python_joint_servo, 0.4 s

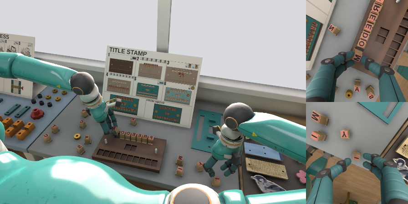R joints 108 109 -74 140 -77 81 -64, 345 -312 866, 0 0 -100, 50 -86 0, 27, tips 0 -23 146, 12 22 147, -12 22 147. L joints 126 72 -88 131 -89 65 -72, 430 91 867, 18 -23 -96, -93 -36 -9, 13, tips 0 16 146, 12 -15 147, -12 -13 146. Torso joints 355. Base. Camera -77 -196 1451, 76 19 -63, 25 -97 1
right.servo_j([1.890, 1.906, -1.296, 2.445, -1.339, 1.418, -1.118])
right.gripper.move(0.027)
right.move_thumb(0.000, -0.023, 0.146)
right.move_index(0.012, 0.022, 0.147)
right.move_middle(-0.012, 0.022, 0.147)
left.servo_j([2.203, 1.261, -1.530, 2.294, -1.558, 1.132, -1.249])
left.gripper.move(0.013)
left.move_thumb(0.000, 0.016, 0.146)
left.move_index(0.012, -0.015, 0.147)
left.move_middle(-0.012, -0.013, 0.146)
torso.move(0.355)
base.move(0.000, 0.000, 0.000)

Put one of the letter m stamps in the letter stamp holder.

right.gripper.move(0.028)
right.move_middle(-0.012, 0.022, 0.146)
left.servo_j([2.192, 1.244, -1.527, 2.275, -1.550, 1.121, -1.237])
left.gripper.move(0.009)
left.move_thumb(0.000, 0.014, 0.145)
left.move_index(0.012, -0.012, 0.146)
left.move_middle(-0.012, -0.011, 0.146)
